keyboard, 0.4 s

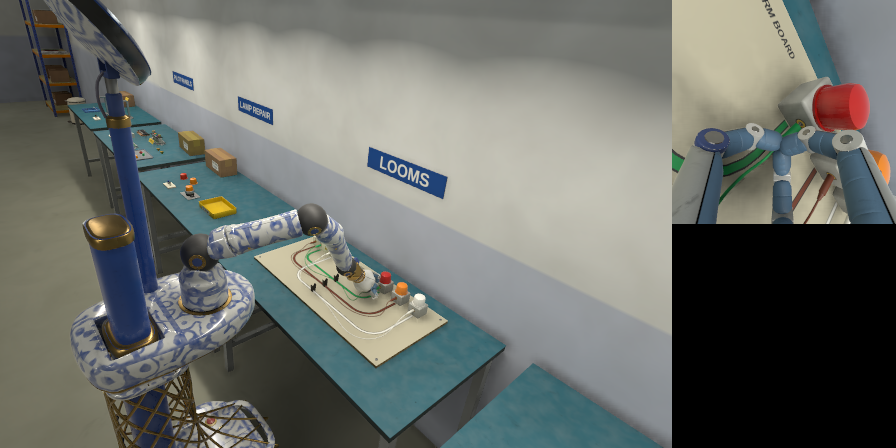R 219 985 1345, 53 72 46, 84 -34 -43, 1, tips 0 -10 134, 4 2 130, -10 3 133. Base. Camera 1022, 3 46 89, 100 -6 0

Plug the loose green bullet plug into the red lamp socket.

> d4 w3 z5 thumb 0 6 -6 index -8 -4 -9 middle 8 -4 -9
